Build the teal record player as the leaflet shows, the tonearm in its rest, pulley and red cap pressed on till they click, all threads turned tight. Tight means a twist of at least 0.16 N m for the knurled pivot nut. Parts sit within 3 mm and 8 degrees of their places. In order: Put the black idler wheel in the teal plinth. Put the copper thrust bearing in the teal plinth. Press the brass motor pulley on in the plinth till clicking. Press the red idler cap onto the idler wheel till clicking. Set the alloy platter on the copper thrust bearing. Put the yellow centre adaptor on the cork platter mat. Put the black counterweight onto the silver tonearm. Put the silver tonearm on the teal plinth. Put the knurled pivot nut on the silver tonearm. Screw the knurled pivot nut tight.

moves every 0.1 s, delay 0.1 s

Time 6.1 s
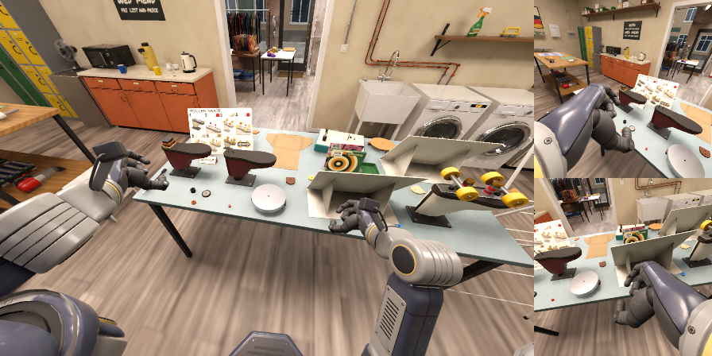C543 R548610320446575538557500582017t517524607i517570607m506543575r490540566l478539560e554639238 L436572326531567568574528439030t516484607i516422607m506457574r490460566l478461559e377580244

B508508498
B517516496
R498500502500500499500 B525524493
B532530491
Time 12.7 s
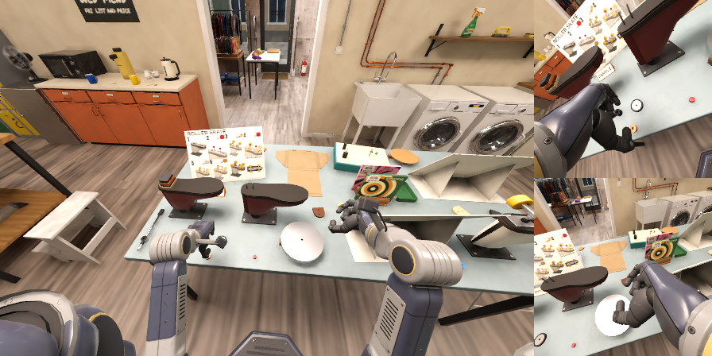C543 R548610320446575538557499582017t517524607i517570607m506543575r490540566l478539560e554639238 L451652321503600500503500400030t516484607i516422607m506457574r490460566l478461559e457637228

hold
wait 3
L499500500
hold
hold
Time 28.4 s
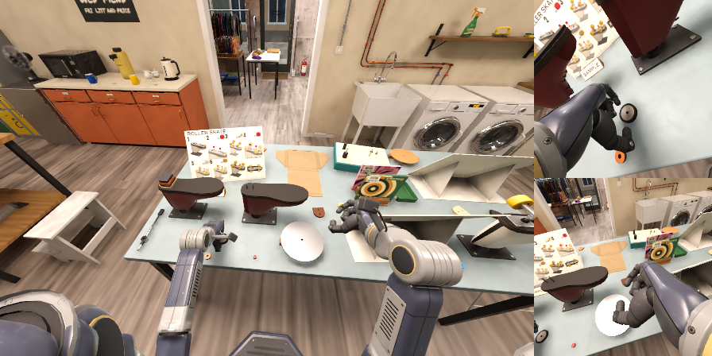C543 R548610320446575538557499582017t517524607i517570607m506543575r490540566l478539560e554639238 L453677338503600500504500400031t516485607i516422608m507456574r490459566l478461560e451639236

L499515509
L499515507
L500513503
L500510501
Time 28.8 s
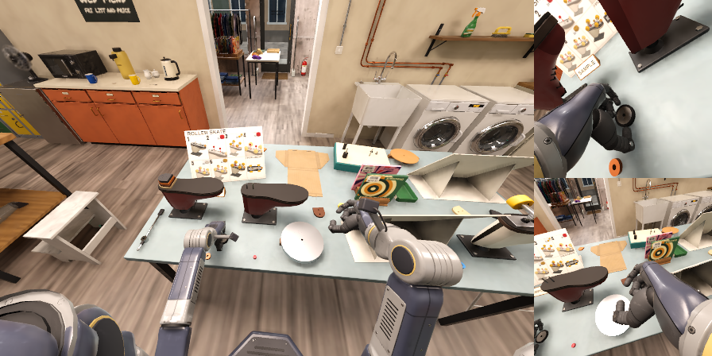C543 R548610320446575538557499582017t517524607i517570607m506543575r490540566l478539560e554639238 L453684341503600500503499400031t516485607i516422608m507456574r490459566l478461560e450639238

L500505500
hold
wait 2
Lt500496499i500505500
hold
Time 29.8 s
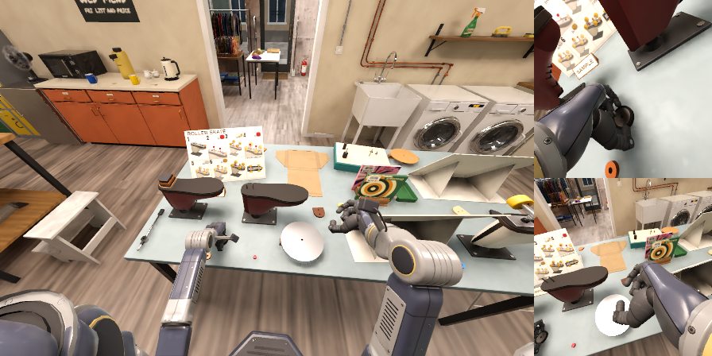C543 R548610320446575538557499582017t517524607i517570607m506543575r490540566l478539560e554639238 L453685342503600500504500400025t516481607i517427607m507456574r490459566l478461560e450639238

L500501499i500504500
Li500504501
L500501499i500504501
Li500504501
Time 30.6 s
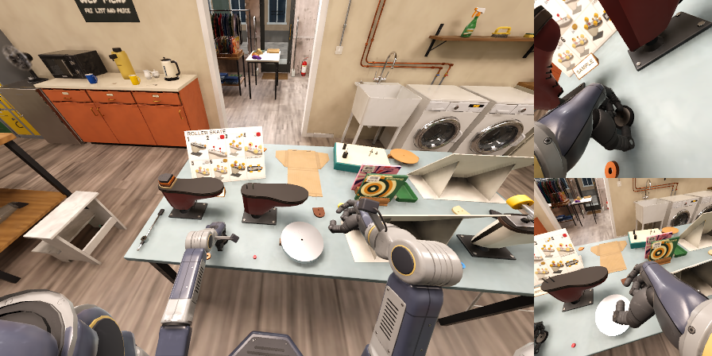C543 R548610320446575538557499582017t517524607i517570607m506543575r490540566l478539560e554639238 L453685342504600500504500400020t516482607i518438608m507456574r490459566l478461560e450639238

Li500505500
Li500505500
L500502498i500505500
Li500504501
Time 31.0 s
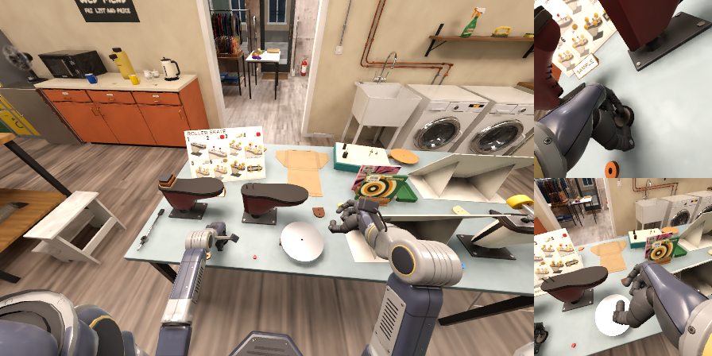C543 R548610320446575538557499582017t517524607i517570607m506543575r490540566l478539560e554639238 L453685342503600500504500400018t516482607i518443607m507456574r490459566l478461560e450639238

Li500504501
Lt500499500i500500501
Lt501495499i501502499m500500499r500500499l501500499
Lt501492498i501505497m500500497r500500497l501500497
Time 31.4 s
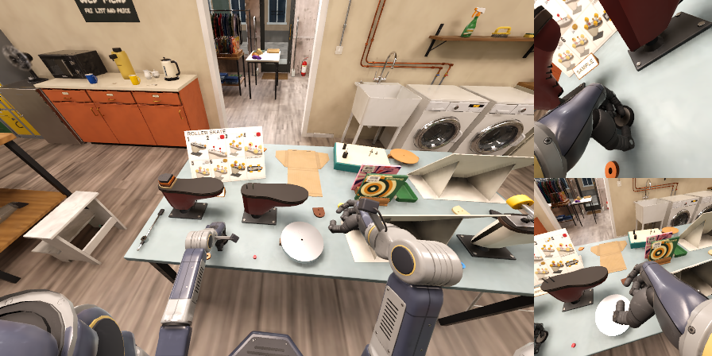C543 R548610320446575538557499582017t517524607i517570607m506543575r490540566l478539560e554639238 L453685342504600500504500400015t516481607i519447607m507456574r490459566l479461559e450639238

Lt501491498i501506497
Lm500500497r500500497
Lt501493499i501505499m500500497r500500497l501499497
L500500500t501494499i501505499m500500497
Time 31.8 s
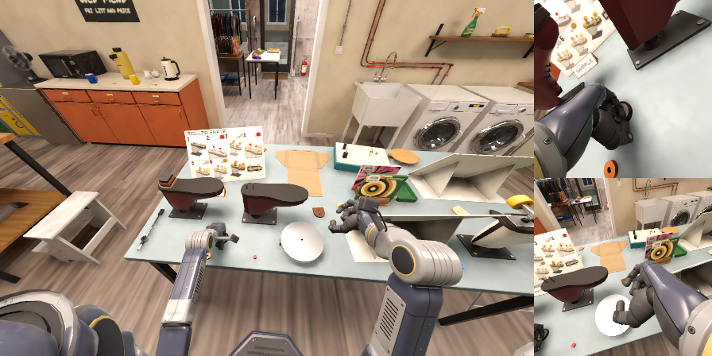C543 R548610320446575538557499582017t517524607i517570607m506543575r490540566l478539560e554639238 L453686341504600500504500400002t517472605i520453604m507456570r490460562l479461556e450639238

L500501499t501494499i501505499m500500497r500500497
L500502499t501494499i501504499m500500497r500500497l500500498
L499503499m500500497l500500498
Lt500495498i501504498m500500497r500499497l500500498
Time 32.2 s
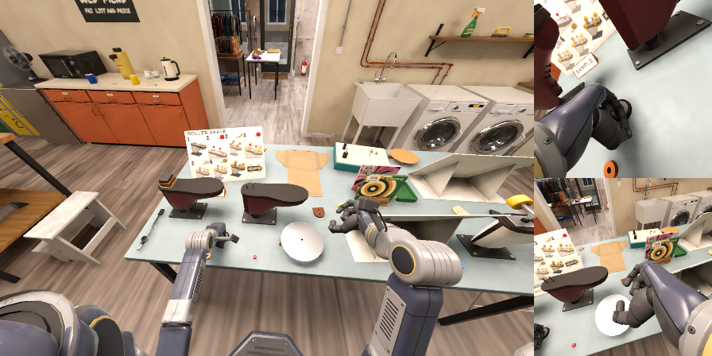C543 R548610320446575538557499582017t517524607i517570607m506543575r490540566l478539560e554639238 L453686342504600500503500400000t518467606i520455605m507456566r490460559l479460553e450639238

Lt500495497m500500497l500499498
Lt500495497m500499498
Lr499499499
Ll500499499
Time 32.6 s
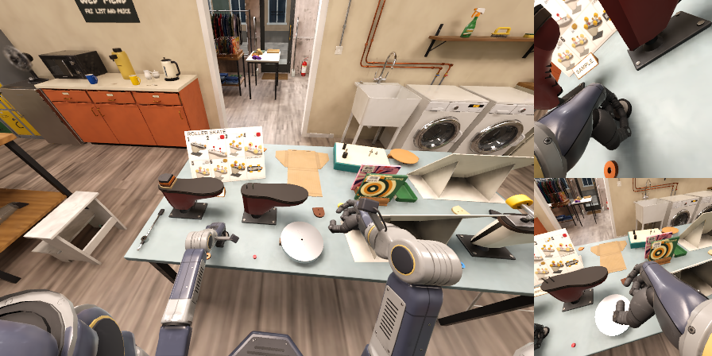C543 R548610320446575538557499582017t517524607i517570607m506543575r490540566l478539560e554639238 L453686342504600501503500400000t518465606i520454605m507455563r490458557l478459551e449639238

hold
L500501499r500499499
L500496499
L500489496t500497498i500502498r500499500l500500501
L499482492t499506501i498488501m500500502r500502502l501502502
L500481489t498515502i497475502m499501509r500502507l501502505
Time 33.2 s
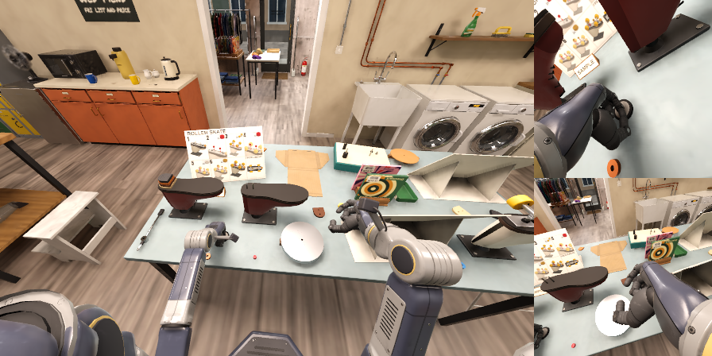C543 R548610320446575538557499582017t517524607i517570607m506543575r490540566l478539560e554639237 L453683340504600500504500400000t518464605i521454606m507455563r490457556l478459551e450639237

L500484489t498519502i496470502m499500508r500502508l501502507
L500489492t498514501i497478500l500501506
Lt499507500i498489500m500500504r500500504
Lt500503500l500500502
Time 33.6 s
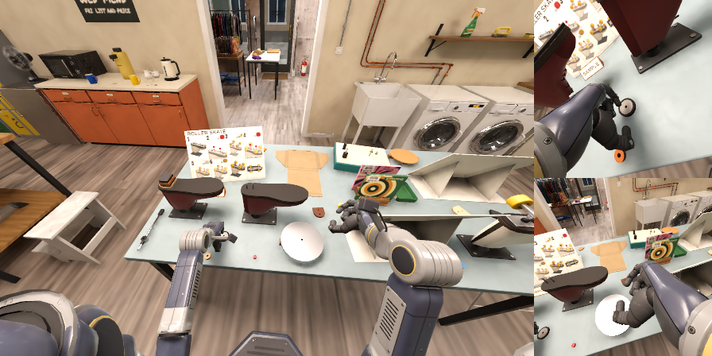C543 R548610320446575538557499582017t517524607i517570607m506543575r490540566l478539560e554639238 L453677337503600500504500400030t515484607i516422607m506456572r490460565l479461558e452639234

hold
hold
L500499499
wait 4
L501505506
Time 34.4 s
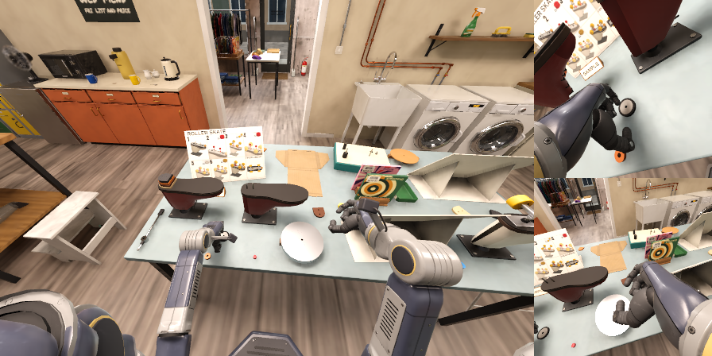C543 R548610320446575538557499582017t517524607i517570607m506543575r490540566l478539560e554639238 L453677337503600500504500400031t516485607i516421608m506456574r490460566l479461560e452639234

L501511514
L501513516
L501513514
L501512508
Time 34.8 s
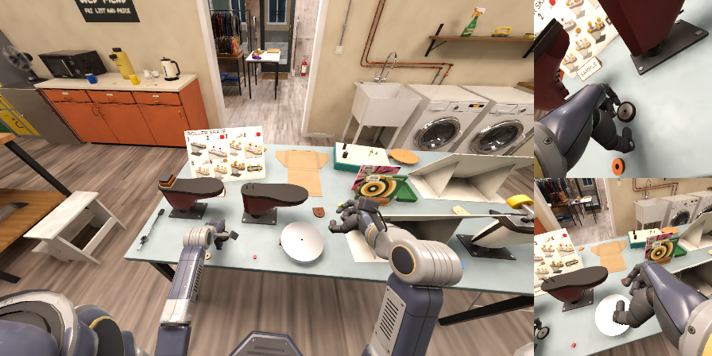C543 R548610320446575538557499582017t517524607i517570607m506543575r490540566l478539560e554639238 L453681342503600500504500400031t516485607i516421608m506456574r490460566l479461560e449639239

L500510503
L500506499
hold
hold
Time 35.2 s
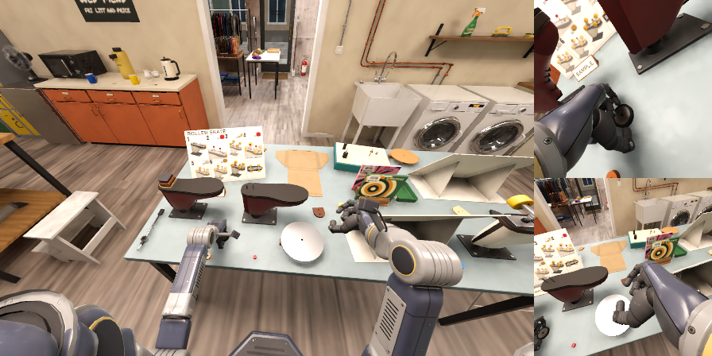C543 R548610320446575538557499582017t517524607i517570607m506543575r490540566l478539560e554639238 L453685345503600500503500400031t516485607i516421608m506456574r490460566l479461560e448639241

hold
Lt501497499i501505500
Lt501495499
Li501505500
Lt500495500i500505500
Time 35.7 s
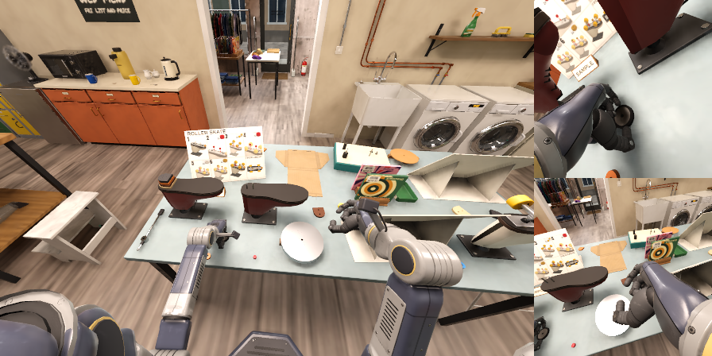C543 R548610320446575538557499582017t517524607i517570607m506543575r490540566l478539560e554639238 L453685345503600500504500400027t516482607i517425607m506456574r490460566l479461560e448639241

Lt499500500
L500501499i500505500
L500502500t500501499i500505500
hold
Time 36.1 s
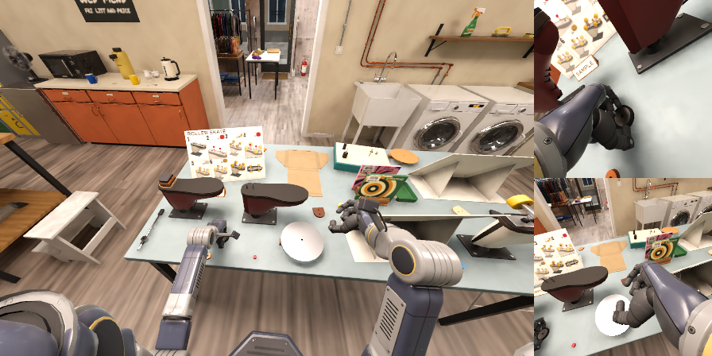C543 R548610320446575538557499582017t517524607i517570607m506543575r490540566l478539560e554639238 L453685345503600500504500400024t516481607i517429607m506456574r490460566l479461560e448639241

Li501504501
Li500504501
Lt500498500i500501500
Lt500495499i500503499m500500498r500500498l500500498
Lt501492498i501506497m500500497r500500497l501500497
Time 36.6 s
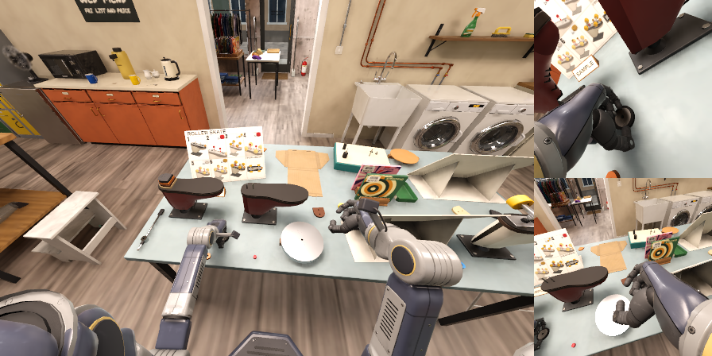C543 R548610320446575538557499582017t517524607i517570607m506543575r490540566l478539560e554639238 L453685345504600500504500400024t516482607i517432607m506456574r490460566l479461560e448639241

L500502499t501492498i501508498m500500497
Lt501493499i501507499m500500497r500500497l501499497
Lt501494499m500500497r500500497
L500500499t501494499i501504500m500500497l501500498
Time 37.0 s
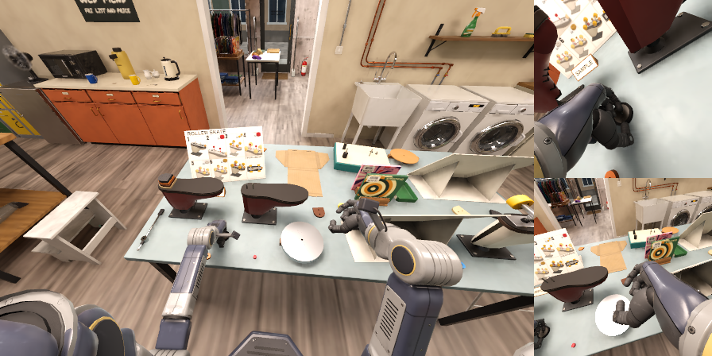C543 R548610320446575538557499582017t517524607i517570607m506543575r490540566l478539560e554639238 L453686345504600500504500400012t517475606i518440605m506456570r490460562l479461556e448639241

L500501499t501494499i501504500m500500497r500500497l500500498
Lt500497500i500503501m500500497l500500498
L500501499t500497500m500500497r500499497l500500498
L500502499t500497499i500502501m500500497l500499498
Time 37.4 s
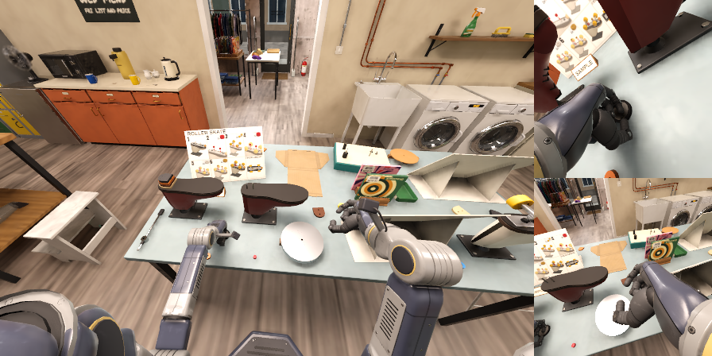C543 R548610320446575538557499582017t517524607i517570607m506543575r490540566l478539560e554639238 L453686345504600500504500400004t517469605i519444605m506456566r490460559l479460553e448639241

Li500502500m500499498r500499498
Lm500499498r500499498
Lt501494498i501505500m500499499l500499499
Lr499499499
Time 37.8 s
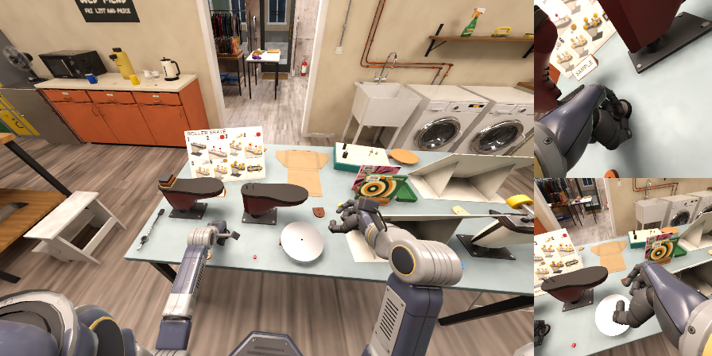C543 R548610320446575538557499582017t517524607i517570607m506543575r490540566l478539560e554639238 L453686345504600500504500400002t517467605i519446604m506455563r490459557l479459552e448639241

Lt501494498r499498499
Lt501494498i500503500l500499500
L500500499t500494498i500503500
L500495499t500494498i500503500
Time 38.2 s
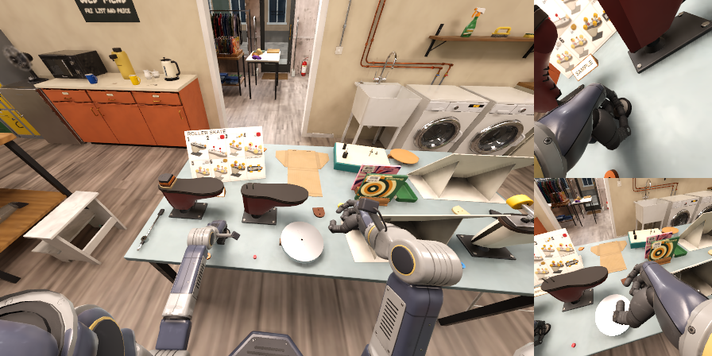C543 R548610320446575538557499582017t517524607i517570607m506543575r490540566l478539560e554639238 L453686345504600500504500400000t518463605i520451604m506455563r490457556l478458551e448639241

L500489499
L500483495t500501501i499496501m500500502r500501502l500501501
L500480491t499514503i497482503m500500504r500501504l501502505
L501482489t498520502i497475502m500502508r501504507
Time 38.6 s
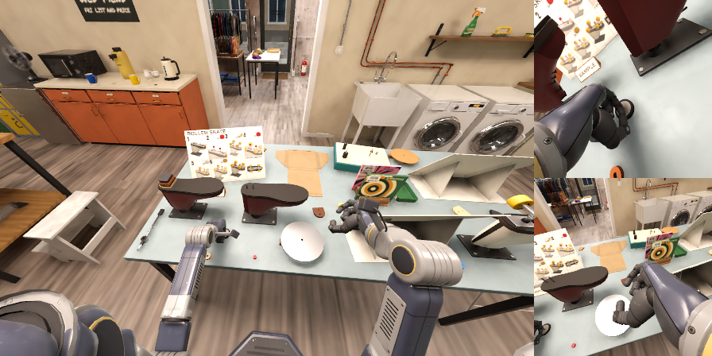C543 R548610320446575538557499582017t517524607i517570607m506543575r490540566l478539560e554639237 L453680342504600500504500400000t518465606i519445606m506455565r490458558l478459552e449639239

L501486491t498518502i497476501m500501509r500502508
L500492495t498512502m500501507r500501505
Lt499505500r500499503l500500502
hold
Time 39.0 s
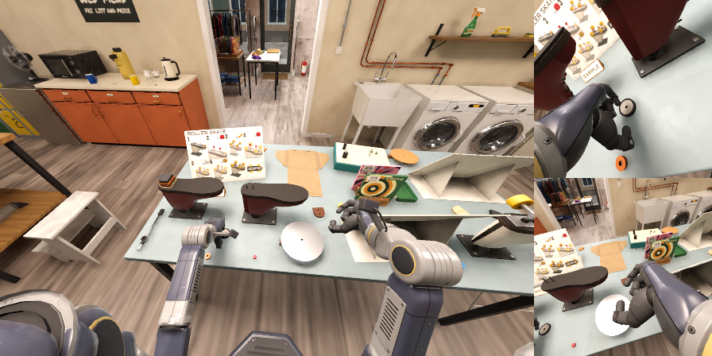C543 R548610320446575538557499582017t517524607i517570607m506543575r490540566l478539560e554639238 L453676340503600500504500400030t515484608i516422607m506457574r490460565l479460556e450639238

Lr500500501
Lt501500499l500500502
hold
hold
Ll501501501
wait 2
L500500500501498497500
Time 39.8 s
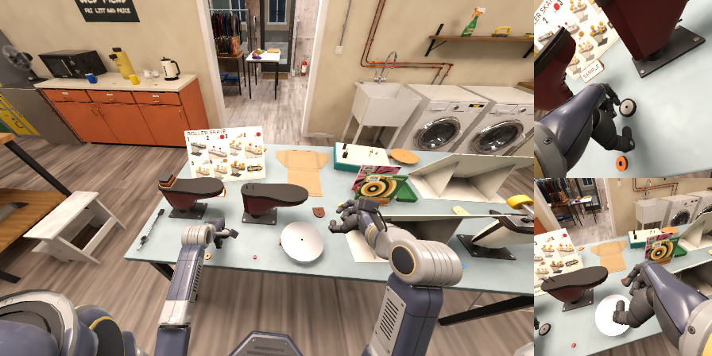C543 R548610320446575538557499582017t517524607i517570607m506543575r490540566l478539560e554639238 L453676340503600500504500400030t516484607i516422607m506457574r490460566l479461560e450639238

L500500501501495494500
L500501503502492491500
L500501505503490490500
L501502504502490489500
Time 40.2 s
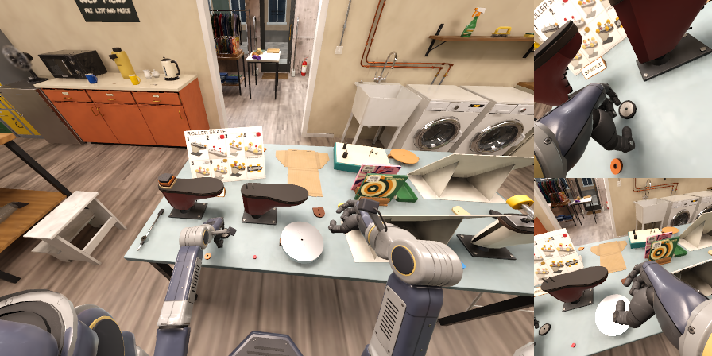C543 R548610320446575538557499582017t517524607i517570607m506543575r490540566l478539560e554639238 L454677342514599503513501401030t516484607i516422607m506457574r490460566l479461560e450639238

L501502504502490488500
L501502504502489488500
L501501504502490489500
L500501503502493492500
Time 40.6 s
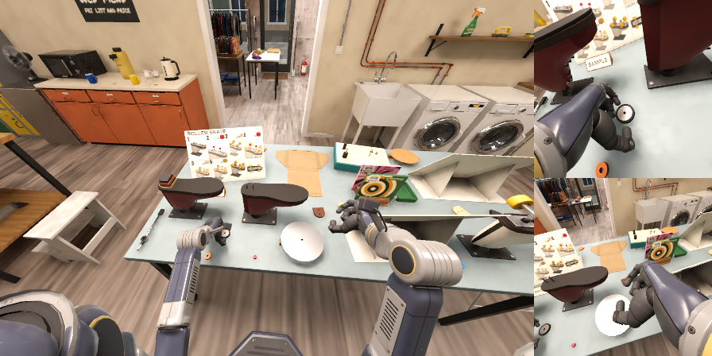C543 R548610320446575538557499582017t517524607i517570607m506543575r490540566l478539560e554639238 L455677344530595509528501404030t516484607i516422607m506457574r490460566l479461560e451639237

L500501501501495495500
L500500500501497497500
hold
hold
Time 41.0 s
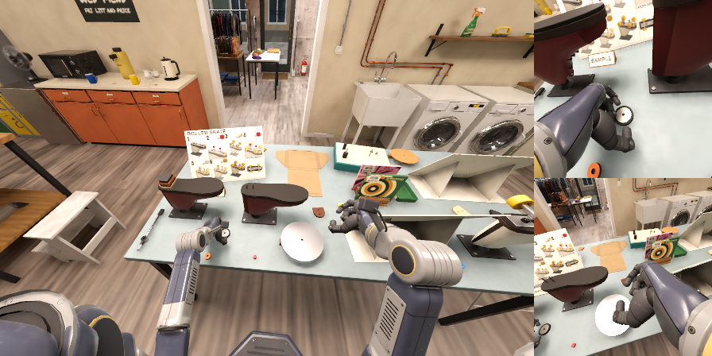C543 R548610320446575538557499582017t517524607i517570607m506543575r490540566l478539560e554639238 L455678346536592513534500406030t516484607i516422607m506457574r490460566l479461560e451639236

L499506503
L498512507500501501500
L498515508
L497515507
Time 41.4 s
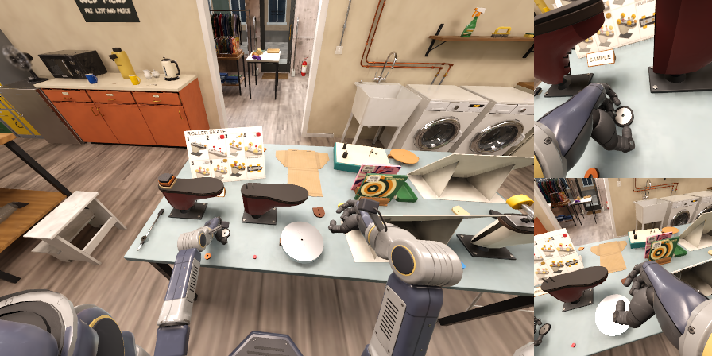C543 R548610320446575538557499582017t517524607i517570607m506543575r490540566l478539560e554639238 L454682348535593513534500406030t516484607i516422607m506457574r490460566l479461560e450639239

L498513504
L499509501
L500505499
L500501499
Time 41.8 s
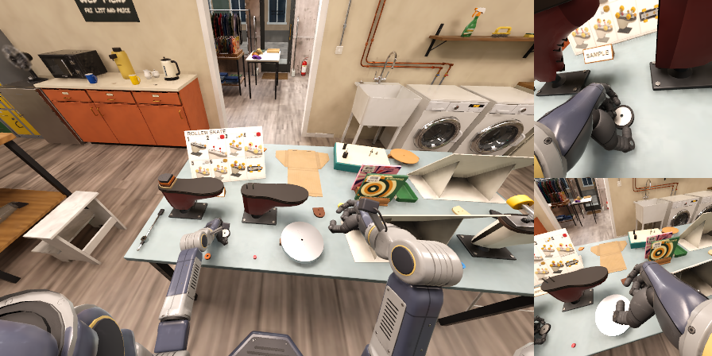C543 R548610320446575538557499582017t517524607i517570607m506543575r490540566l478539560e554639238 L454687349535593513534500406030t516484607i516422607m506457574r490460566l479461560e449639240

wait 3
L500501499
L500502499
L500502499
L500503499t499501500
L500504499
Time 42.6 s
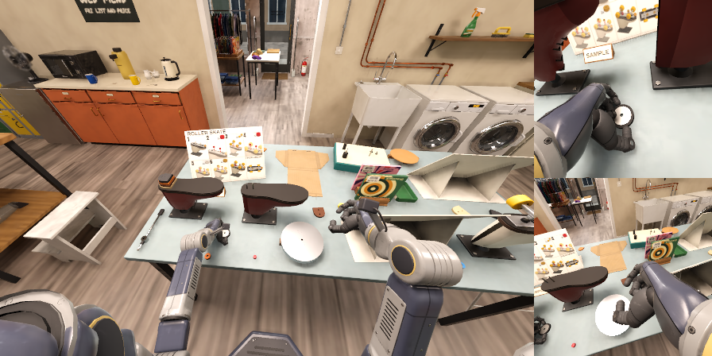C543 R548610320446575538557499582017t517524607i517570607m506543575r490540566l478539560e554639238 L454687350535593513534500406030t517484607i516422607m506457574r490460566l479461560e449639240

L500500500
hold
L500500499
Lt499501500
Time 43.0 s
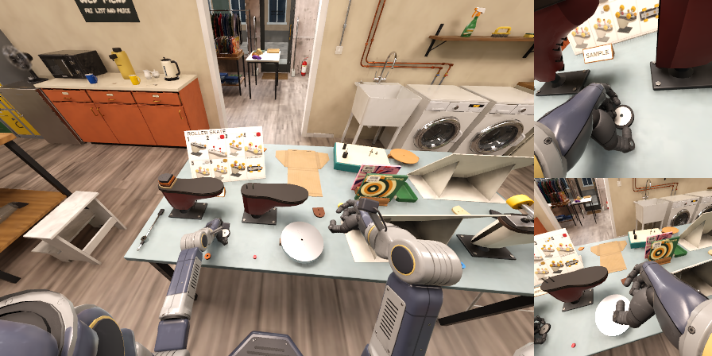C543 R548610320446575538557499582017t517524607i517570607m506543575r490540566l478539560e554639238 L454687350535593513534500406030t516484607i516422607m506457574r490460566l479461560e449639240

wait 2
Lt500496499i501505500
Lt500495499
Li500505500
Lt500499500i500502499
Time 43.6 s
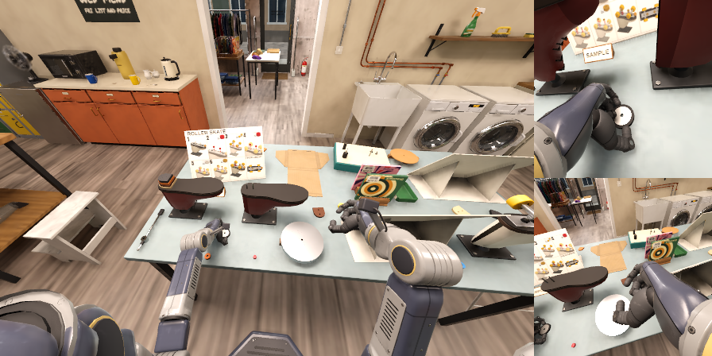C543 R548610320446575538557499582017t517524607i517570607m506543575r490540566l478539560e554639238 L454687349535593513534500406027t516482606i517424608m506457574r490460566l479461560e449639240

Lt500496500i500505499m500500498r500500498l500500498
L500501500t500493499i501507498m500500497r500500497
Lt500492499i501508498m500500497l501500497
Lt500491498i501509497m500500497r500500497
